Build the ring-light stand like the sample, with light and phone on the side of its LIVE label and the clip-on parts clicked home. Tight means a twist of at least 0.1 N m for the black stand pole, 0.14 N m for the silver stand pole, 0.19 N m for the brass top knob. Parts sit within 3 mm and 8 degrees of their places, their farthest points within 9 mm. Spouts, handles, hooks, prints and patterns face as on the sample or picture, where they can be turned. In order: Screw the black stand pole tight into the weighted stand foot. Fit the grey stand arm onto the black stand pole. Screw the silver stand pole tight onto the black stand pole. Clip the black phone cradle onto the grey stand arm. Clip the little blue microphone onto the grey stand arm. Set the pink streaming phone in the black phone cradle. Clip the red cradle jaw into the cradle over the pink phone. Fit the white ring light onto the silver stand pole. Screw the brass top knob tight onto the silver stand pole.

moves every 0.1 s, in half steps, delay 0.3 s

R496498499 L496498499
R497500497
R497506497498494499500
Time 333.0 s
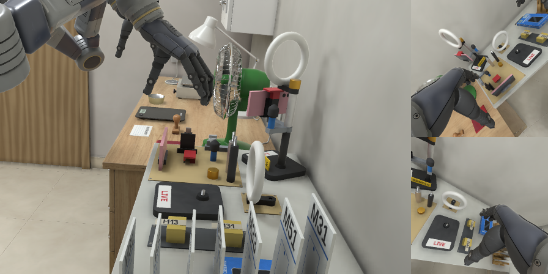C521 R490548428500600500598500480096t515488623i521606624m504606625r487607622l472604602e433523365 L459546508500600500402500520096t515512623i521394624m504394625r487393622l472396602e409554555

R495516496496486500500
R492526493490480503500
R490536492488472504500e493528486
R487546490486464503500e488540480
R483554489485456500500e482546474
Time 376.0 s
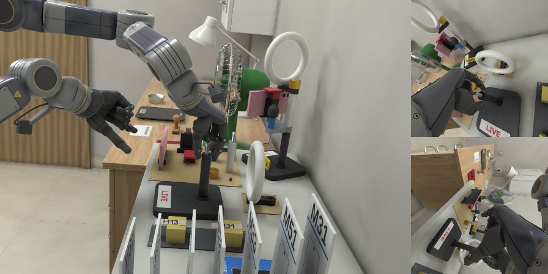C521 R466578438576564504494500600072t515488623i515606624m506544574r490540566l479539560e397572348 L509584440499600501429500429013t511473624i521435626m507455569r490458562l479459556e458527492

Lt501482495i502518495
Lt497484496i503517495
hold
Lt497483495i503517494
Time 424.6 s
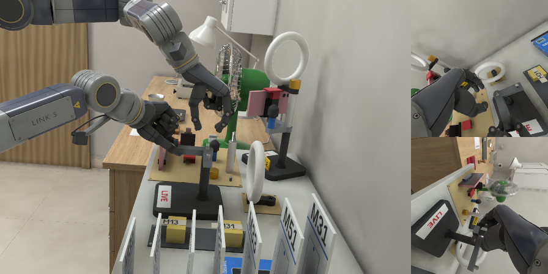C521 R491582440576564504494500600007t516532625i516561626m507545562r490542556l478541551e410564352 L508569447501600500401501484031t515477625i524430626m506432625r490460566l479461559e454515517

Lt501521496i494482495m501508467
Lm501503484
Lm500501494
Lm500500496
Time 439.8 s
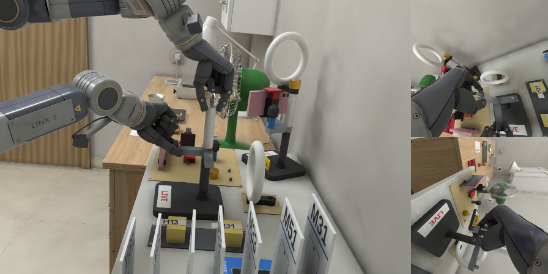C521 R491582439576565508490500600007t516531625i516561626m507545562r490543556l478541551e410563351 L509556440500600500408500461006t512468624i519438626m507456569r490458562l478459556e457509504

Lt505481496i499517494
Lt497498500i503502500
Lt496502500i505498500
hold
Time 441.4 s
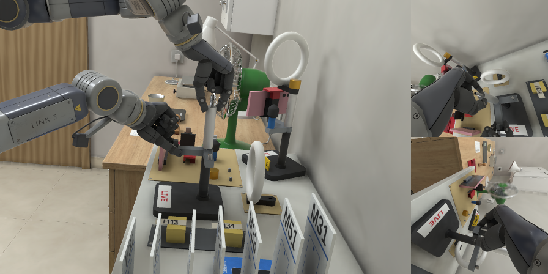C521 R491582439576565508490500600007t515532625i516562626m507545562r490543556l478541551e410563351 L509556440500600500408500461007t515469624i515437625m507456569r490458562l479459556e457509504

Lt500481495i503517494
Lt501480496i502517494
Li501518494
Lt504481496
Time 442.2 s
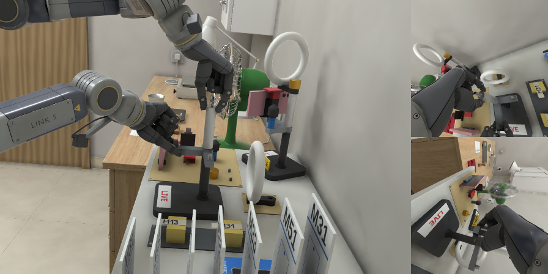C521 R491582439576565508490500600007t515532625i516562626m507545562r490543556l478541551e410563351 L508556440500600500408500461000t504464624i526442625m507456569r490458562l479459556e457509504

Lt505506500i496494500
Lt512507500i489493500
Lt514506500i486494500
Lt511501500i490499500
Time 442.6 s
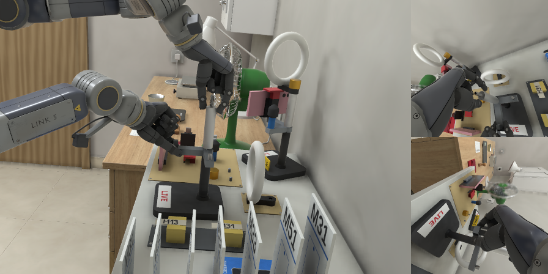C521 R491582439576565508490500600007t515532625i516562626m507545562r490543556l478541551e410563351 L509556440500600500408500461004t501467624i530439625m507456569r490458562l479459556e457509504

Lt505493498i496508498
Lt502485497i501516497
Lt501482495i503518495
Lt497484496
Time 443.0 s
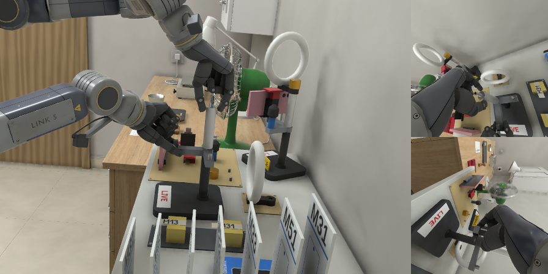C521 R491582439576565508490500600007t515532625i516562626m507545562r490543556l478541551e410563351 L509556440500600500408500461012t516472625i515433625m507456569r490458562l479459556e457509504

Li503516495
Lt497483495i503517494
L497500501t498482495i503517494
Lt499481495i504517494
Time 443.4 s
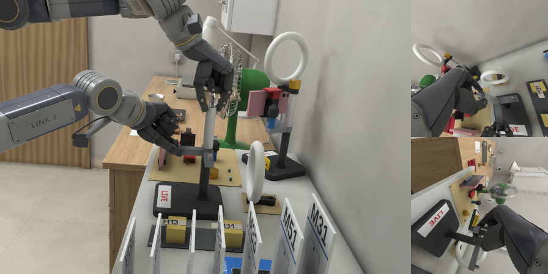C521 R491582439576565508490500600007t515532625i516562626m507545562r490543556l478541551e410563351 L509556440500600500408500461007t515469624i516437625m507456569r490458562l479459556e457509504

Li503518494
Lt501480496
Li499518494
Lt505481496
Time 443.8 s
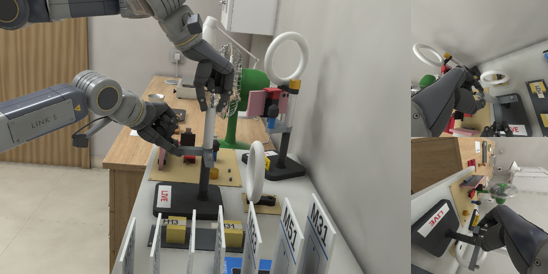C521 R491582439576565508490500600007t515532625i516562626m507545562r490543556l478541551e410563351 L508556440500600500408500461005t509467624i522439625m507456569r490458562l479459556e457509504

Lt497499500i504501500
Lt496502500i504498500
Lt497504500i503496500
Rt502512496 Lt502506500i499494500
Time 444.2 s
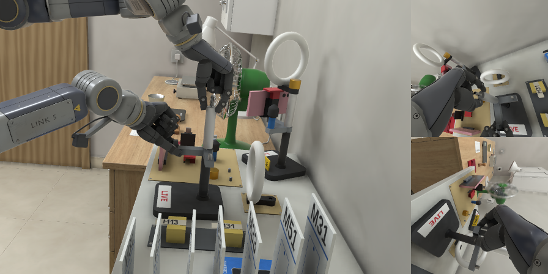C521 R491582439576565508490500600007t515532625i516562626m507545562r490543556l478541551e410563351 L508556440500600500408500461000t503463624i527443625m507456569r490458562l479459556e457509504

Lt509508500i492493500
Lt514507500i487493500
Lt513503500i488497500
Lt508497499i494504499
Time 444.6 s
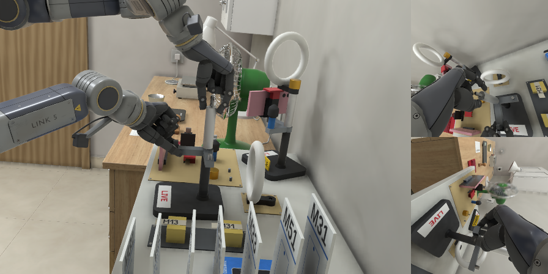C521 R491582439576565508490500600007t516532624i516561626m507545562r490543556l478541551e410563351 L509556440500600500408500461006t503468624i528438625m507456569r490458562l479459556e457509504

Lt503488498i499513498
Lt501483496i502518496
Lt497484496i503517496
Li503516495
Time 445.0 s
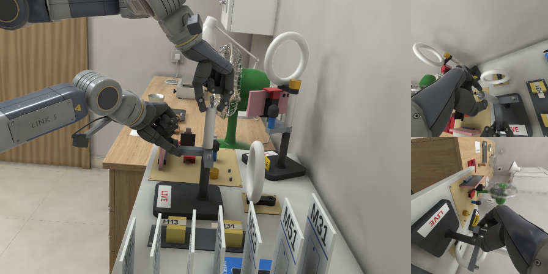C521 R491582439576565508490500600007t516532624i516561626m507545562r490543556l478541551e410563351 L509556440500600500408500461010t517471624i516436625m507456569r490458562l479459556e457509504

Lt497484495i503517494
Lt498483495i503517494
Lt499482495i504517494
Lt499481495
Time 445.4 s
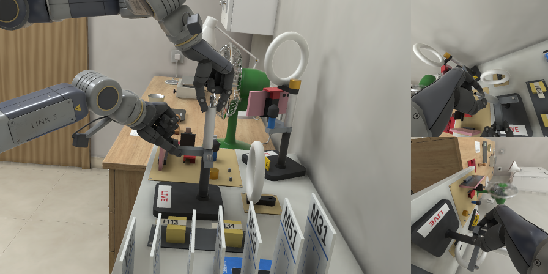C521 R491582439576565508490500600007t516532624i516561626m507545562r490543556l478541551e410563351 L509556440500600500408500461007t514469624i516438626m507456569r490458562l479459556e457509504

Lt501480496i502518494
Lt502480496
Li499518494
Lt498498500i503502500
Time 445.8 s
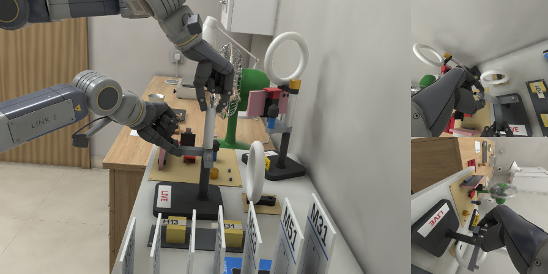C521 R491582439576565508490500600007t516532624i516561626m507545562r490543556l478541551e410563351 L508556440500600500408500461005t509467624i522439626m507456569r490458562l479459556e457509504

Lt497501500i504498500
Lt496503500i503496500
L497500501t499505500i500495500
Lt506507500i494493500
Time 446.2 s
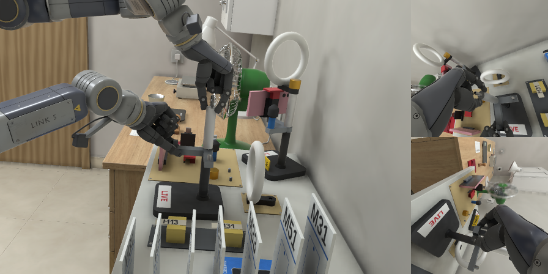C521 R491582439576565508490500600007t516532624i516561626m507545562r490543556l478541551e410563351 L508556440500600500408500461000t503463624i528443625m507456569r490458562l479459556e457509504

Lt513507500i488493500
Lt515505500i487495500
Lt510500500i492501500
Lt504491498i497510498
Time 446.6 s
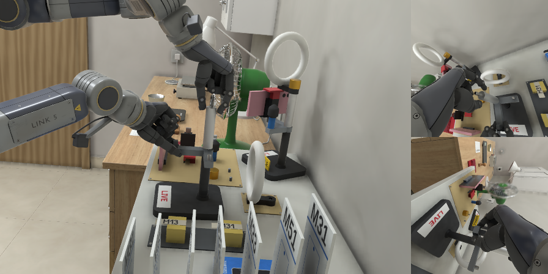C521 R491582439576565508490500600007t516532624i516561626m507545562r490543556l478541551e410563351 L508556440500600500408500461008t505469624i526436625m507456569r490458562l479459556e457509504

Rt500512497 Lt501484496i501517496
Lt500483495i502517495
Lt497484496i503517495
hold
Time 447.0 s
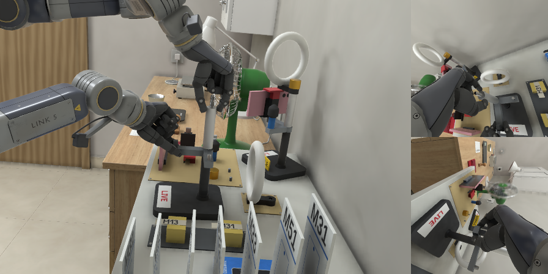C521 R491582439576565508490500600007t516532624i516561626m507545562r490543556l478541551e410563351 L508556440500600500408500461008t517469624i515437625m507456569r490458562l479459556e457509504

Lt497483495i504517494
Li504517494
Lt498481495i504518494
hold
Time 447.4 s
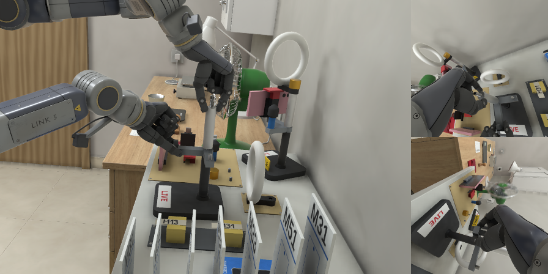C521 R491582439576565508490500600007t515531625i516561626m507545562r490543556l478541551e410563351 L509556440500600500408500461007t515469624i516437625m507456569r490458562l479459556e457509504

Lt501480496i501518494
Li499518494
Lt505481496
Lt497500500i504500500
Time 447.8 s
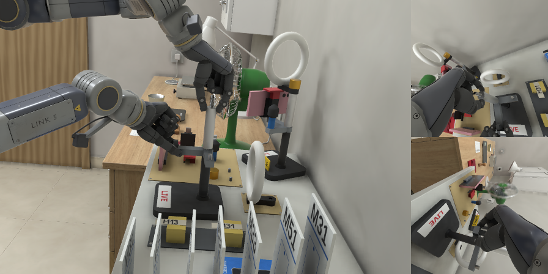C521 R491582439576565508490500600007t515531625i516561626m507545562r490543556l478541551e410563351 L508556440500600500408500461004t507466624i523440625m507456569r490458562l479459556e457509504

Lt496502500i505498500
Lt497504500i503496500
Lt503506500i497494500
Lt510508500i490493500
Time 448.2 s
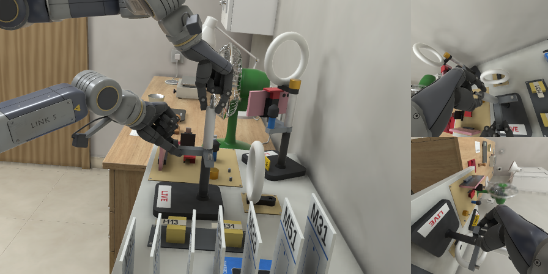C521 R491582439576565508490500600007t515531625i516561626m507545562r490543556l478541551e410563351 L508556440500600500408500461000t503464624i528442625m507456569r490458562l479459556e457509504

Lt515507500i487494500
Lt512503500i490498500
Lt506495499i495506499
Lt502486497i500514497
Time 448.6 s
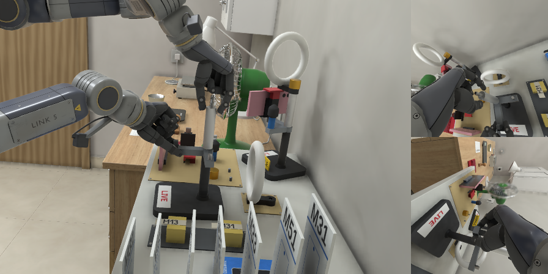C521 R491582439576565508490500600007t515531625i516561626m507545562r490543556l478541551e410563351 L509556440500600500408500461011t508471624i523435625m507456569r490458562l479459556e457509504

Lt501482496i502518496
Lt497484496i503517495
hold
Lt497483495
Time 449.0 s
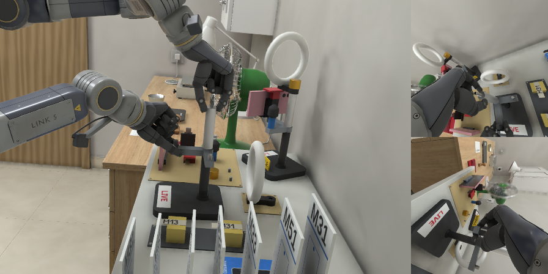C521 R491582439576565508490500600007t515531625i516561626m507545562r490543556l478541551e410563351 L508556440500600500408500461008t517469624i515437625m507456569r490458562l479459556e457509504

Li503517494
Lt499482495i504517494
Lt499481495i504518494
Lt500480496
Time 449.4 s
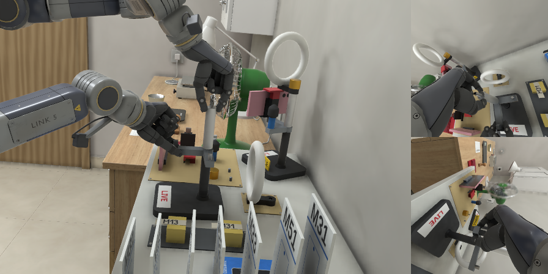C521 R491582439576565508490500600007t515531625i516561626m507545562r490543556l478541551e410563351 L509556440500600500408500461007t513469624i517438626m507456569r490458562l479459556e457509504

Li500518494
Lt505481496
Lt498499500i503502500
Lt496502500i504498500
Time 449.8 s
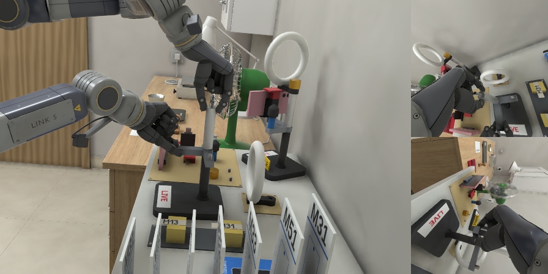C521 R491582439576565508490500600007t515531625i516561626m507545562r490543556l478541551e410563351 L508556440500600500408500461002t506465624i524440626m507456569r490458562l479459556e457509504

Lt497503500i504497500
Lt501505500i500495500
Lt508507500i493493500
Lt513507500i486493500
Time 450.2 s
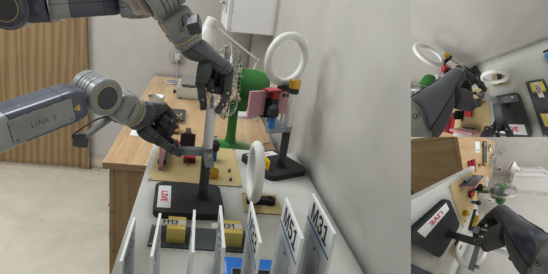C521 R491582439576565508490500600007t515531625i516561626m507545562r490543556l478541551e410563351 L508556440500600500408500461001t501465624i529441625m507456569r490458562l479459556e457509504

Lt514505500i487496500
Lt509498499i493503499
Lt504489498i499511498
Lt501482496i502517496
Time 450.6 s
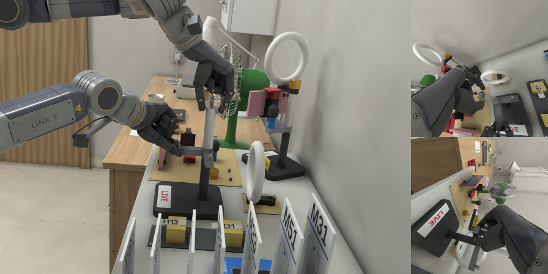C521 R491582439576565508490500600007t515531625i516561626m507545562r490543556l478541551e410563351 L508556440500600500408500461013t511472624i520433626m507456569r490458562l479459556e457509504

Lt496484496i502517495
hold
Lt497484496i503517495
Lt498483495i504517494
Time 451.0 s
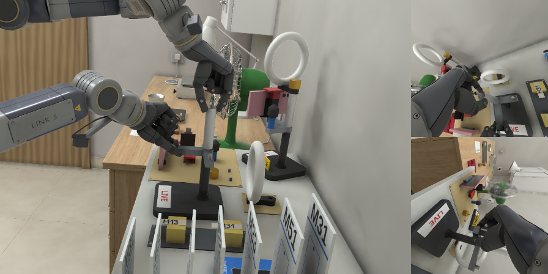C521 R491582439576565508490500600007t515531625i516561626m507545562r490543556l478541551e410563351 L508556440500600500408500461007t517469624i516437625m507456569r490458562l479459556e457509504

Lt498482495i504517494
Lt499481495i503518494
Rt502512496 Li502518494
Lt502480496i502518494
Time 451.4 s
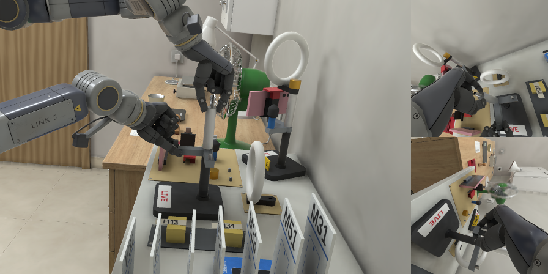C521 R491582439576565508490500600007t515531625i516561626m507545562r490543556l478541551e410563351 L509556440500600500408500461006t512468624i518438625m507456569r490458562l479459556e457509504

hold
Lt496497500i503503500
L499500502t496500500i503499500
Lt496502500i504498500
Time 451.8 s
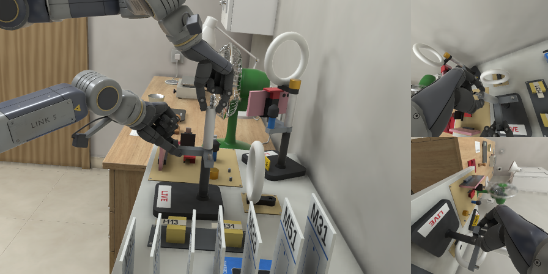C521 R491582439576565508490500600007t516531624i516561626m507545562r490543556l478541551e410563351 L508556440500600500408500461002t506465624i526441625m507456569r490458562l479459556e457509504

Lt499503500i501496500
Lt505506500i495493500
Lt512507500i489493500
Lt514506500i486495500
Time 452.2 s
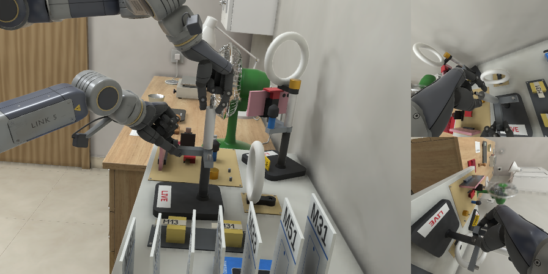C521 R491582439576565508490500600007t516531624i516561626m507545562r490543556l478541551e410563351 L509556440500600500408500461002t501465624i530441625m507456569r490458562l479459556e457509504

Lt511501500i491500500
Lt505493498i496508498
Lt502485496i501515496
Lt501482495i503517495
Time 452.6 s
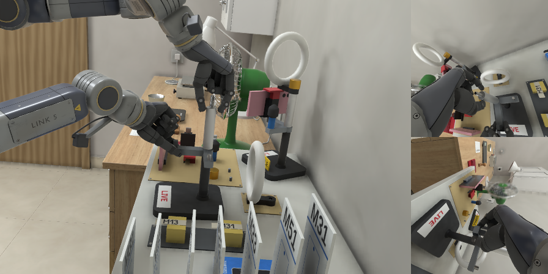C521 R491582439576565508490500600007t516531624i516561626m507545562r490543556l478541551e410563351 L508556440500600500408500461013t514472625i517433626m507456569r490458562l479459556e457509504

Lt497484496i503517496
hold
Lt497483495i503517494
Lt498482495i504517494
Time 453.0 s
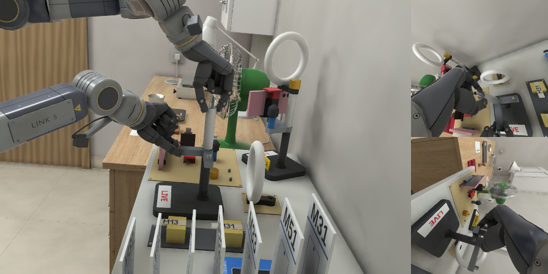C521 R491582439576565508490500600007t516531624i516561626m507545562r490543556l478541551e410563351 L509556440500600500408500461007t517469624i516437625m507456569r490458562l479459556e457509504

Lt499481495
Lt500480495i502517494
Lt502480496i501517494
Li500518494
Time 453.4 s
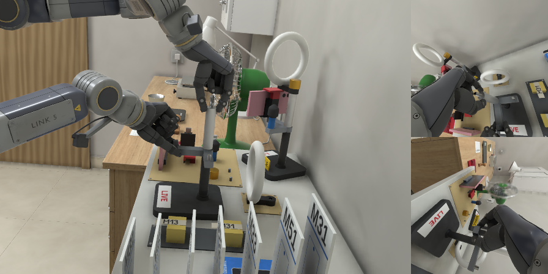C521 R491582439576565508490500600007t516531624i516561626m507545562r490543556l478541551e410563351 L509556440500600500408500461006t511468624i520439626m507456569r490458562l479459556e457509504

Lt505481496
Lt497499500i502500500
Lt496502500i504497500
Lt497503500i503496500
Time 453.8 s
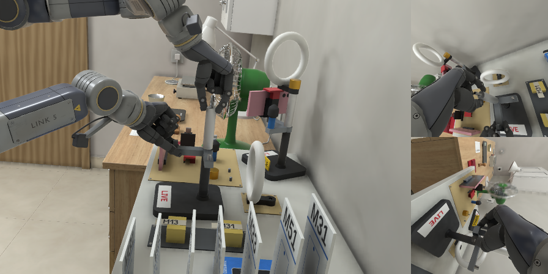C521 R491582439576565508490500600007t516531624i516561626m507545562r490543556l478541551e410563351 L508556440500600500408500461000t504464624i527443625m507456569r490458562l479459556e457509504

Lt502505500i498494500
Lt509508500i491493500
Rt500512497i502487495 Lt514507500i486494500
Lt513503500i489497500
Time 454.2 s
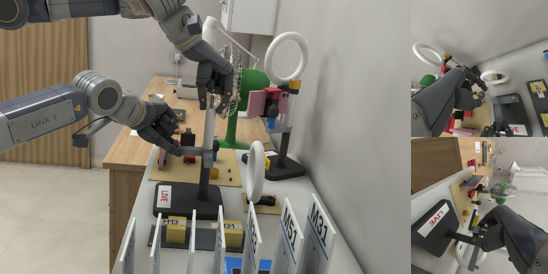C521 R491582439576565508490500600007t516531624i516561626m507545562r490543556l478541551e410563351 L509556440500600500408500461003t501466624i530440625m507456569r490458562l479459556e457509504

Lt508496499i494504499
Lt503488498i499512498
Lt501483496i502518496
Lt497484496i503517496
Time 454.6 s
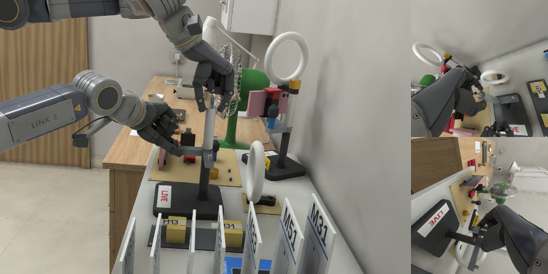C521 R491582439576565508490500600007t515530625i516560625m507545562r490543556l478541551e410563351 L509556440500600500408500461013t516472625i516433625m507456569r490458562l479459556e457509504

Li503517495
Lt497484495i503517494
Lt498483495i504517494
Lt498482495
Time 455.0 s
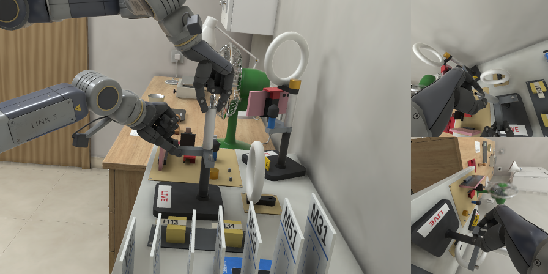C521 R491582439576565507490500600007t515530625i516560625m507545562r490543556l478541551e410563351 L509556440500600500408500461007t515469625i516438626m507456569r490458562l479459556e457509504

Lt499481495i503517494
L497500501t501480496i501517494
Lt503480496i501518494
hold
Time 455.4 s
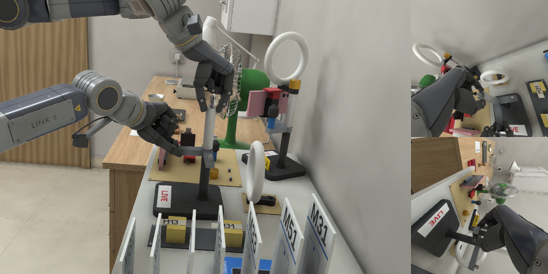C521 R491582439576565507490500600007t515530625i516560625m507545562r490543556l478541551e410563351 L509556440500600500408500461006t510468624i521439626m507456569r490458562l479459556e457509504

Lt497498500i503502500
Lt496501500i503498500
Lt496502500i503497500
Lt500504500i500495500
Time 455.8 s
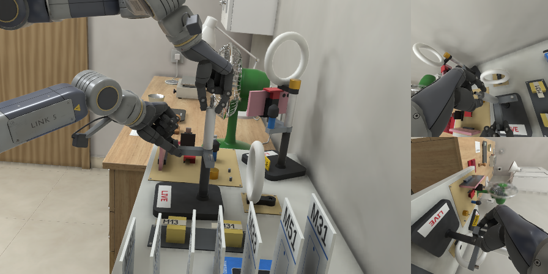C521 R491582439576565507490500600007t515530625i516560625m507545562r490543556l478541551e410563351 L508556440500600500408500461000t504463624i528443625m507456569r490458562l479459556e457509504

Lt507507500i494493500
Lt513507500i488493500
Lt514505500i487495500
Lt510500500i492501500
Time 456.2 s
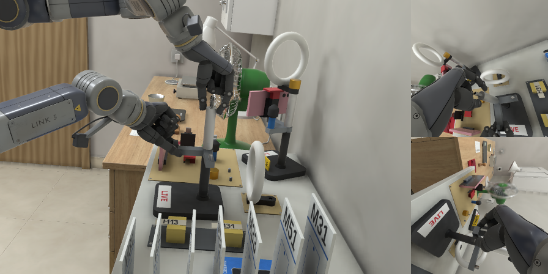C521 R491582439576565507490500600007t515530625i516560625m507545562r490543556l478541551e410563351 L509557440500600500408500461005t501467625i529439625m507456569r490458562l479459556e457509504

Lt505491498i498509498
Lt502484496i502517496
Lt500482495i502517495
Lt497484495
